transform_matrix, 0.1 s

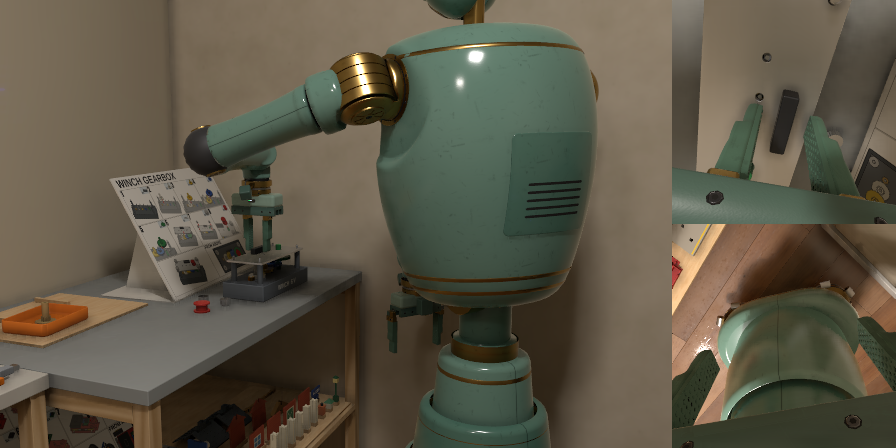R 283 -39 682, 0 0 -100, 0 -100 0, 110. L 490 259 903, 0 0 -100, 80 61 0, 35. Base. Camera -1004 871 1202, 87 -47 -15, -48 -88 0
right matrix: 1.000 0.000 -0.001 0.283 0.000 -1.000 0.000 -0.039 -0.001 0.000 -1.000 0.682; gripper: 0.110
left matrix: -0.607 0.795 0.002 0.490 0.795 0.607 -0.002 0.259 -0.002 0.000 -1.000 0.903; gripper: 0.035
base: 0.000 0.000 0.000

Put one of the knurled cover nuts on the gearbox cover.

right matrix: 1.000 0.000 0.000 0.282 0.000 -1.000 0.000 -0.039 0.000 0.000 -1.000 0.683
left matrix: -0.606 0.795 0.001 0.482 0.795 0.606 0.000 0.268 -0.001 0.001 -1.000 0.930
